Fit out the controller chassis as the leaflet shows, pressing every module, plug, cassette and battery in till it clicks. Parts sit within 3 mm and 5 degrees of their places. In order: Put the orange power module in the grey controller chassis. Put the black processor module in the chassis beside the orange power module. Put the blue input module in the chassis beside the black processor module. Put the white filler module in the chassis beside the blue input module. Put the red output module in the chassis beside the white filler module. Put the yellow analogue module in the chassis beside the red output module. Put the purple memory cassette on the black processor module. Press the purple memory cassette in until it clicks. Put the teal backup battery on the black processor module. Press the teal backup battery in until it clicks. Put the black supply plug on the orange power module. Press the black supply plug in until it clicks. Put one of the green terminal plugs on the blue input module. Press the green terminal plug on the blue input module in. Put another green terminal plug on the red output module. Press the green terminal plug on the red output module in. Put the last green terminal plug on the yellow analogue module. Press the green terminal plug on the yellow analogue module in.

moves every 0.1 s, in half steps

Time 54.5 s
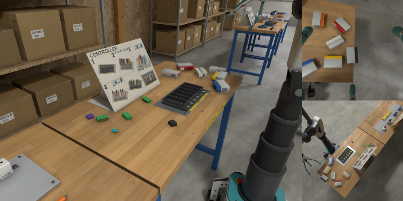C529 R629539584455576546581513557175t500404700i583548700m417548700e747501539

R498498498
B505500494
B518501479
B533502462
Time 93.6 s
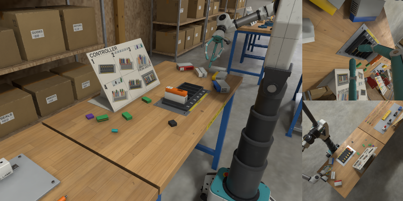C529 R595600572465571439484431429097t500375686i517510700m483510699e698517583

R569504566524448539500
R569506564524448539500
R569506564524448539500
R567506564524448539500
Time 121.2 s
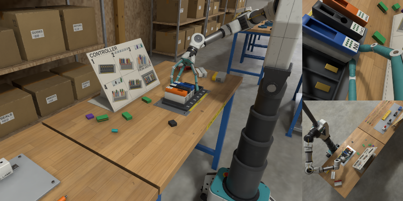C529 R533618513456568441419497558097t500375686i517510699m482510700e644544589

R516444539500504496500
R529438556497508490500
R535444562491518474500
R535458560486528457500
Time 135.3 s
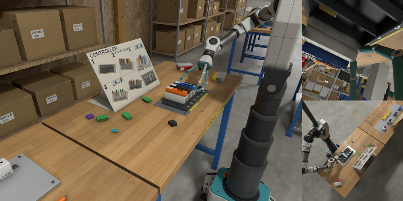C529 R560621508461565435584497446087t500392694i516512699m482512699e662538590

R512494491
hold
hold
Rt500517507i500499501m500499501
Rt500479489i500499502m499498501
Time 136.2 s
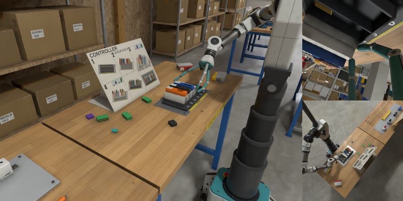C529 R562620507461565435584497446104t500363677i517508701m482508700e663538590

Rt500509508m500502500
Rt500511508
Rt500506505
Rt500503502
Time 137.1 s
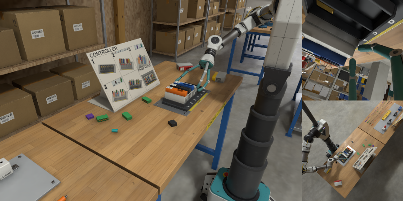C529 R562618508461565435584497446097t500375686i517510700m482510700e664536590

R523440563504498500500
R523442593514496503500
R524448611526494503500
R524456619540492504500
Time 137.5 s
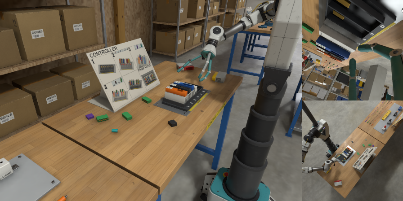C529 R566609522461569439585502447097t500375686i517510700m482510700e675529590

R522464617550488505500
R520474613558486503500
R520480609560484501500
R519484605562482499500
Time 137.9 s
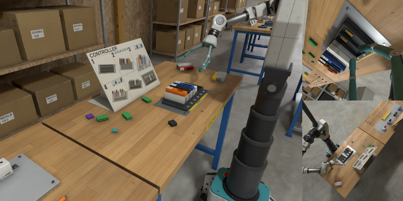C529 R570605544462584461588520457097t500375686i517510700m482510700e681521589

R517488601562480495500
R515490599562480493500e496478502
R515494597563478489500e492478506
R513494597563478487500
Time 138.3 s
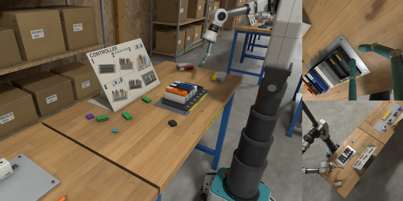C529 R573604564468594489593529477097t500375686i517510700m482510700e681517590

R513498595561478485500
R511500595561478481500
R513504597559478479500
R513506597559478477500
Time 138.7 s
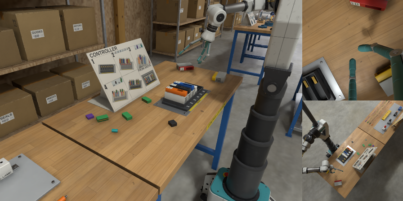C529 R576605583477595520597524500097t500375686i517510700m482510700e676516591

R513510599557480475500
R511516599553480473500
R509520597549484473500e456504508
R507524589539488476500e464504506
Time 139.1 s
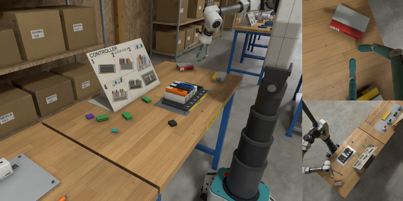C529 R579607603487587547598506517097t500375686i517510700m482510700e670517593

R508526577529492481500e476502505
R505524556
R504522536
R501514516
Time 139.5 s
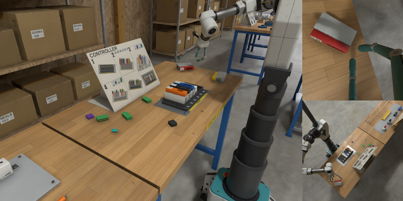C529 R580611615492582557598496521097t500375686i517510700m482510700e666517593

hold
hold
hold
R500510502
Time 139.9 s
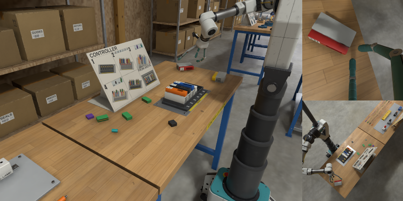C529 R580612616492582557598496521097t500375686i517510700m482510700e666517593

R498526508
R497542516500498500500
R497552520
R499556522
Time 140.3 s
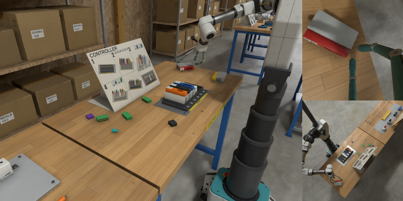C529 R579620619492582557598495521097t500375686i517510700m482510700e664520593

R499554520
R497544518
R493534512
R494522506
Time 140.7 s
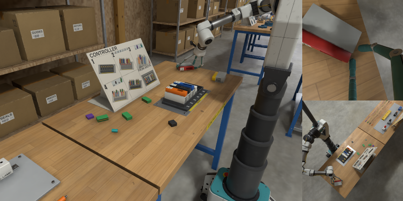C529 R579628623492582557598495521097t500375686i517510700m482510700e661523593

R492512502
R494504500
hold
hold
hold
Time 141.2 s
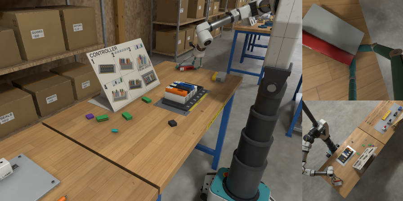C529 R578630623491582557598496522097t500375686i517510700m482510700e660524593

Rt500512507
Rt500526513
Rt500523511
Rt500524509
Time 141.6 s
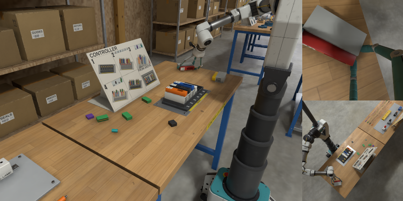C529 R577629623491582557598496522090t500391694i518514700m482513700e660524593

Rt500527510i499495499m501495499
Rt500527509i499491498m502491497
Rt500528509i499484497m502485496
Rt500528508i498478495m503478494
Ri495477494m506476493
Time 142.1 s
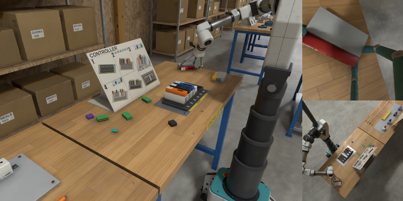C529 R577629623490582556598497522089t500396696i517516700m482516700e660524593

Ri493475493m508475493
hold
hold
R498478492
R497456484
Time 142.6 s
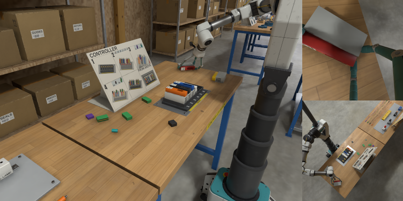C529 R578629623491582556598496521088t500393695i517513699m482513699e661523593

R494432464
R493418438498500502500e512472501
R491416407489504509500e518474499
R490420389477508517500e528474497
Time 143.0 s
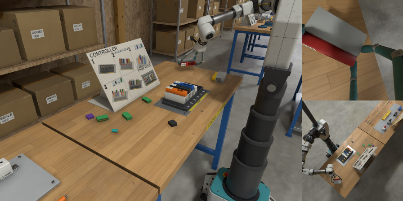C529 R577617614490583555598498521088t500393695i517513699m482513699e663519593

R488434379465512522500
R490446379455514526500
R490456381449516527500
R490464385445518527500
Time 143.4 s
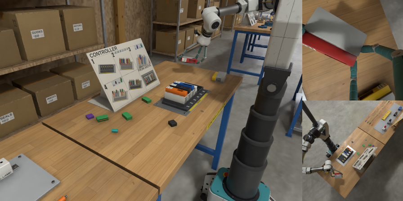C529 R574608592481592535598516512088t500393695i517513699m482513699e669517593

R490470387443520525500
R489474393441522523500
R489478393437522521500
R489484395435522519500
